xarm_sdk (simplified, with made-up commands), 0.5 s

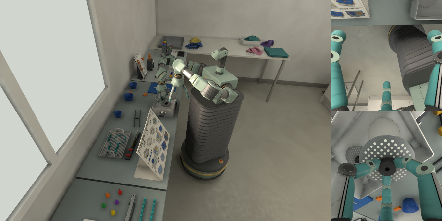R 469 -168 148, 0 0 -100, 98 -18 0, 25, tips 0 -20 146, 20 11 146, -16 9 146. L 442 91 344, 0 0 -100, 0 -100 0, 142, tips 0 82 147, 71 -41 147, -71 -41 147. Base. Camera 951 1169 1143, -28 -73 -63, -94 35 2
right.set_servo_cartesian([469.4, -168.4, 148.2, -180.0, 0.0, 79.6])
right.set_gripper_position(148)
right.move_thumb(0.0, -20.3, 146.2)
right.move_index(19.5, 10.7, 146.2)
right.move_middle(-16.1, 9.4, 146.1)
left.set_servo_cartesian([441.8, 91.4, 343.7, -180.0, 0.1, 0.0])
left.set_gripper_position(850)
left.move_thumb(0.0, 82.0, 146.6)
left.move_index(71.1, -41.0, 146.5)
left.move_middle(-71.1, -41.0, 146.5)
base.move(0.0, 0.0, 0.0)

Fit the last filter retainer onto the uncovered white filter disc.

right.set_servo_cartesian([453.3, -146.3, 138.8, -180.1, -0.1, 96.0])
right.set_gripper_position(60)
right.move_thumb(0.0, -7.2, 140.4)
right.move_index(3.4, 0.0, 138.2)
right.move_middle(-2.1, 0.4, 138.8)
left.set_servo_cartesian([441.8, 91.3, 343.8, -179.9, 0.2, 0.0])
base.move(0.0, 0.2, 0.0)
